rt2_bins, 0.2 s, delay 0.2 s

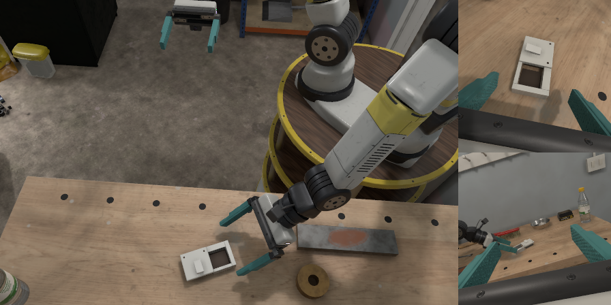R 433 -352 248, 75 66 -7, 66 -75 -5, 110. L 636 67 46, 66 -28 -70, -39 -92 0, 110. Camera 845 249 846, -39 -40 -83, -75 66 3

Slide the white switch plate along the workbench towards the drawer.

0 128 128 128 128 128 128 0 136 125 123 128 127 128 83
